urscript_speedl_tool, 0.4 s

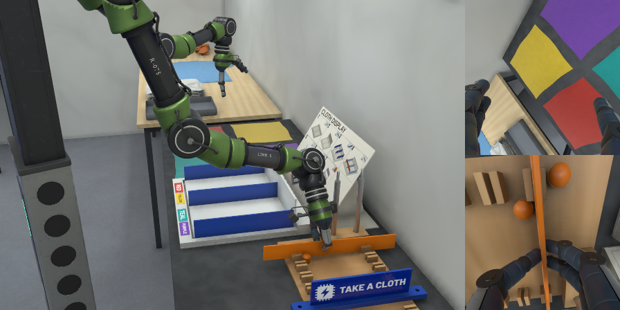R 236 749 1058, 16 98 9, -18 -6 98, 0, tips 0 -8 145, 12 8 146, -12 8 146. L -5 501 1875, 34 87 37, -58 50 -64, 126, tips 0 75 145, 12 -74 147, -12 -74 147. Base. Camera 795, -1 41 91, 100 2 0

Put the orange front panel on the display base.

speedl(in_tool([-0.005, 0.000, -0.031, 0.00, 0.00, 0.00]), a=5) # right
rq_move(255) # right
set_thumb([0.000, 0.000, 0.000]) # right
set_index([0.000, 0.000, 0.000]) # right
set_middle([0.000, 0.000, 0.000]) # right
speedl(in_tool([0.000, 0.000, 0.000, 0.00, 0.00, 0.00]), a=5) # left
rq_move(0) # left
set_thumb([0.000, 0.000, 0.000]) # left
set_index([0.000, 0.000, 0.000]) # left
set_middle([0.000, 0.000, 0.000]) # left
set_base([0.000, 0.000, 0.000])
